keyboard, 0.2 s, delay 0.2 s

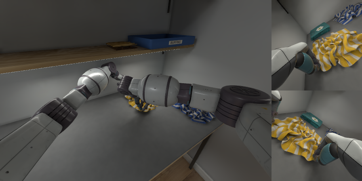R 42 489 575, 3 100 1, 82 -3 57, 0, tips 20 49 153, 31 58 153, 4 59 154. L -86 486 785, 1 100 -1, -79 0 -61, 0, tips 18 -51 153, 30 -58 153, 3 -60 154. Base. Head 6 32. Camera 1344, 0 52 85, 100 0 0

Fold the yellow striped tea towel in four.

-
